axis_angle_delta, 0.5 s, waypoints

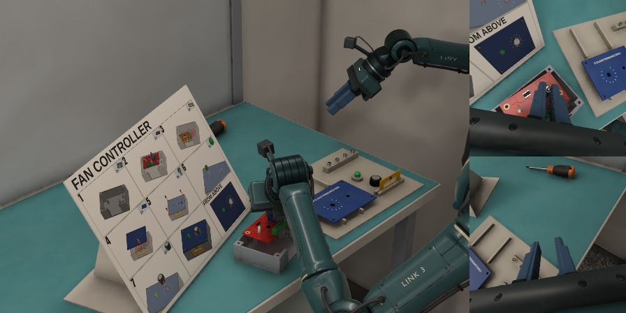R 523 -317 970, 63 31 -71, 44 -90 -1, 24. L 502 83 925, 36 -53 -77, -82 -57 0, 7. Base. Camera -11 1272 1783, 39 -78 -49, -90 -44 -2

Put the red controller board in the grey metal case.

left position: -0.9 0.3 -2.8; rotation: 0.00 0.00 1.00 4.9; gripper: 0.0
base: 0.0 0.0 0.0
